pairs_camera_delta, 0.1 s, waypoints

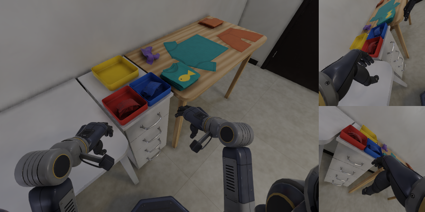R 106 79 619, -14 43 89, -51 -80 30, 90, tips 15 -6 124, 21 100 125, 4 99 125, -12 100 121, -27 98 106. L -184 127 522, 2 51 86, -13 86 -50, 44, tips 15 -17 124, 21 -76 125, 4 -76 125, -13 -77 121, -27 -79 109. Base. Head -6 52. Camera 1370, 0 -62 -78

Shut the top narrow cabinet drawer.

R: position x=+17 y=+0 z=-11 rotation rx=-1.0 ry=+1.0 rz=+0.4 grip=-1 thumb thumb_x=+0 thumb_y=+0 thumb_z=+0 index index_x=+0 index_y=-1 index_z=+0 middle middle_x=+0 middle_y=+0 middle_z=+0 ring ring_x=+0 ring_y=-1 ring_z=+1 little little_x=+0 little_y=+2 little_z=-1 | L: position x=+0 y=+0 z=+0 grip=+1 thumb thumb_x=+0 thumb_y=+1 thumb_z=+0 index index_x=+0 index_y=+0 index_z=+0 middle middle_x=+1 middle_y=+0 middle_z=-1 ring ring_x=+0 ring_y=+0 ring_z=+0 little little_x=-1 little_y=+1 little_z=+0 | base forward=+0 left=+0 turn_left=+0.0 | head pan=+0.4 tilt=-0.1
